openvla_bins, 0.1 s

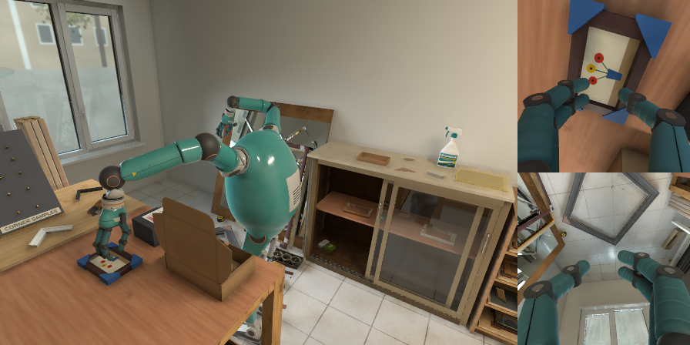R -230 -245 1938, -31 78 55, -63 27 -73, 35, tips 0 -27 146, 12 26 147, -12 26 147. L -447 242 926, -10 96 25, 35 -20 92, 36, tips 0 27 145, 12 -26 147, -12 -26 147. Base. Camera 637, 2 -93 -38

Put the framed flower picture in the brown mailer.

128 128 128 128 128 128 72 128 128 128 128 128 128 128 128 128 126 128 128 124 156 136 73 128 128 128 128 128 128 128 128 128 128 128 128
